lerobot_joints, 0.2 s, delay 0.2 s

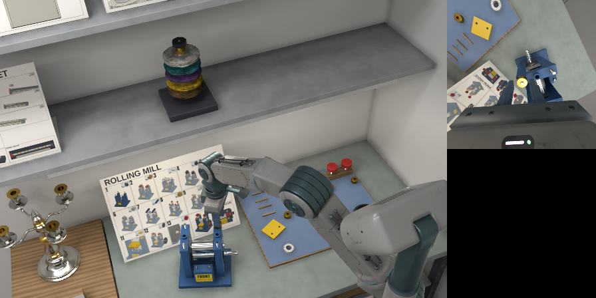R joints -50 35 -23 87 15 60 147, 527 315 205, 1 0 -100, -83 56 0, 33. Torso joints 579. Base. Camera -441 553 1417, 71 -20 -68, -33 -94 -6
{"j1.pos": -49.8, "j2.pos": 35.3, "j3.pos": -23.4, "j4.pos": 87.4, "j5.pos": 15.3, "j6.pos": 60.0, "j7.pos": 146.5, "grip.pos": 30, "t1.pos": 579.0, "forward.pos": 0.0, "left.pos": 0.0, "turn_left.pos": 0.0}

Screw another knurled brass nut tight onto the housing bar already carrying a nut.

{"j1.pos": -44.9, "j2.pos": 30.0, "j3.pos": -22.1, "j4.pos": 97.3, "j5.pos": 13.5, "j6.pos": 55.2, "j7.pos": 132.3, "grip.pos": 30, "t1.pos": 579.0, "forward.pos": 0.0, "left.pos": 0.0, "turn_left.pos": 0.0}
